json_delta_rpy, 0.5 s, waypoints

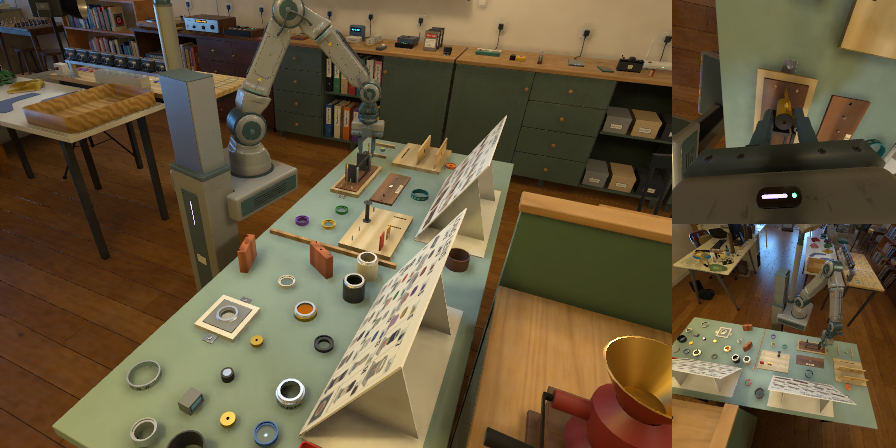R 338 -312 77, 0 0 -100, 45 -89 0, 31. Base. Camera -871 -1046 680, 68 49 -54, 59 -81 2

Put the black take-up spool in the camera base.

{"arm": {"position": {"x": -10.9, "y": -7.8, "z": 34.3}, "rotation": {"roll": 0.0, "pitch": 0.0, "yaw": -0.5}}}
